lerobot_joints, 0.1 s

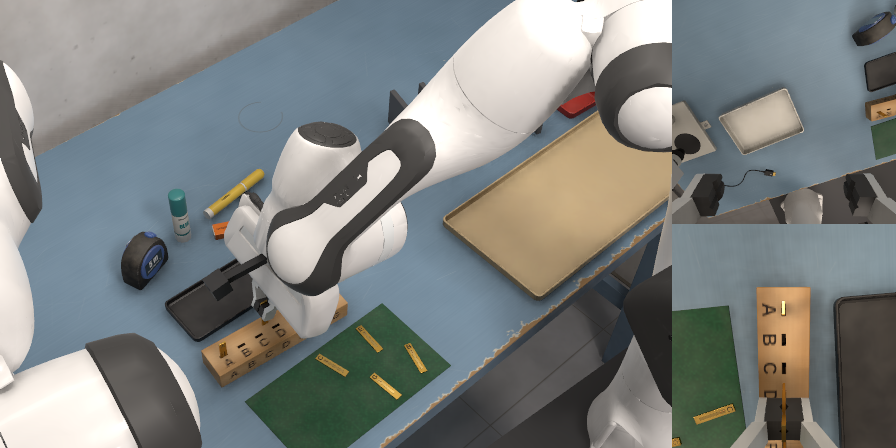R joints 25 11 18 140 37 19 99, 443 -2 90, 1 35 -94, 100 -2 1, 2. L joints 21 -7 -16 118 2 65 -192, 593 316 337, 7 -8 -99, -26 -96 6, 80. Camera -223 382 1138, 52 -39 -76, -59 -81 1
{"right_j1.pos": 25.0, "right_j2.pos": 10.9, "right_j3.pos": 18.2, "right_j4.pos": 139.7, "right_j5.pos": 37.2, "right_j6.pos": 18.9, "right_j7.pos": 99.1, "right_grip.pos": 3, "left_j1.pos": 20.7, "left_j2.pos": -7.3, "left_j3.pos": -16.5, "left_j4.pos": 118.0, "left_j5.pos": 2.3, "left_j6.pos": 64.6, "left_j7.pos": -191.8, "left_grip.pos": 100}

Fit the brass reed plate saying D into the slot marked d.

{"right_j1.pos": 23.6, "right_j2.pos": 10.7, "right_j3.pos": 18.5, "right_j4.pos": 140.9, "right_j5.pos": 39.4, "right_j6.pos": 18.6, "right_j7.pos": 95.9, "right_grip.pos": 0, "left_j1.pos": 20.7, "left_j2.pos": -7.3, "left_j3.pos": -16.5, "left_j4.pos": 118.0, "left_j5.pos": 2.3, "left_j6.pos": 64.6, "left_j7.pos": -191.8, "left_grip.pos": 100}
